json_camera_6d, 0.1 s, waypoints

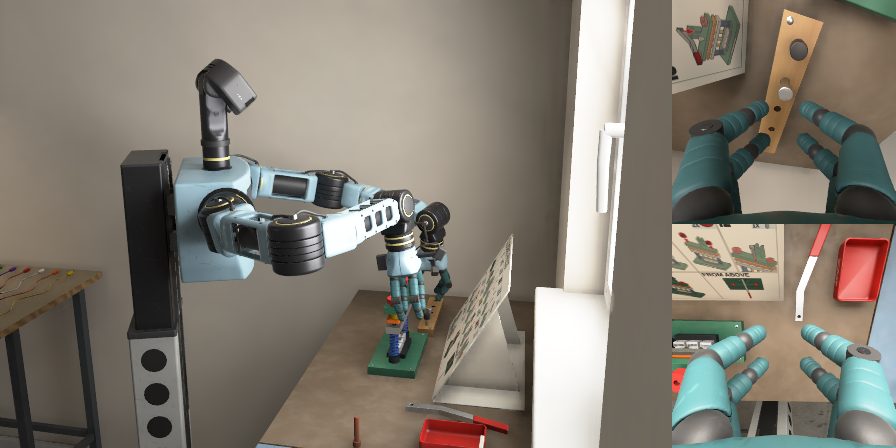R 156 176 1589, 19 96 22, -22 26 -94, 31, tips 19 -24 131, 19 24 131, -19 24 131, -19 -24 131. L 247 181 2027, 1 89 46, -100 1 1, 27, tips 19 22 131, 19 -22 131, -19 -22 131, -19 22 131. Base. Camera 1581, -2 -96 -26
{"right": {"position": [0.156, 0.176, 1.589], "rotation": [0.958, -0.127, -0.258, -0.220, 0.256, -0.941], "gripper": 0.031, "thumb": [0.019, -0.024, 0.131], "index": [0.019, 0.024, 0.131], "middle": [-0.019, 0.024, 0.131], "ring": [-0.019, -0.024, 0.131]}, "left": {"position": [0.247, 0.181, 2.027], "rotation": [0.000, 0.456, -0.890, -1.000, 0.011, 0.006], "gripper": 0.027, "thumb": [0.019, 0.022, 0.131], "index": [0.019, -0.022, 0.131], "middle": [-0.019, -0.022, 0.131], "ring": [-0.019, 0.022, 0.131]}, "base": [0.000, 0.000, 0.000]}

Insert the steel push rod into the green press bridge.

{"right": {"position": [0.156, 0.176, 1.590], "rotation": [0.958, -0.127, -0.258, -0.220, 0.256, -0.941], "gripper": 0.032, "thumb": [0.019, -0.024, 0.131], "index": [0.019, 0.024, 0.131], "middle": [-0.019, 0.024, 0.131], "ring": [-0.019, -0.024, 0.131]}, "left": {"position": [0.245, 0.211, 2.033], "rotation": [0.014, 0.455, -0.890, -1.000, 0.014, -0.009], "gripper": 0.028, "thumb": [0.019, 0.022, 0.132], "index": [0.019, -0.022, 0.131], "middle": [-0.019, -0.022, 0.131], "ring": [-0.019, 0.022, 0.131]}, "base": [0.000, 0.000, 0.000]}
